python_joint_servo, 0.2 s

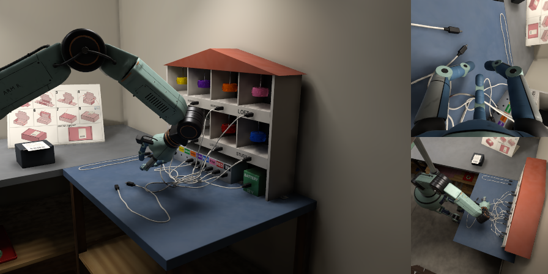R joints 13 44 78 -135 -83 99, 503 54 80, -22 74 -64, 72 56 40, 22, tips 0 -19 147, 17 10 147, -16 10 147. Torso joints 208. Base. Camera -17 -975 454, 58 78 -24, 80 -59 1
arm.servo_j([0.221, 0.767, 1.356, -2.358, -1.441, 1.725])
arm.gripper.move(0.022)
arm.move_thumb(0.000, -0.019, 0.147)
arm.move_index(0.017, 0.010, 0.147)
arm.move_middle(-0.016, 0.010, 0.147)
torso.move(0.208)
base.move(0.000, 0.000, 0.000)

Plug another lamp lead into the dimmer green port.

arm.servo_j([0.233, 0.816, 1.326, -2.436, -1.474, 1.659])
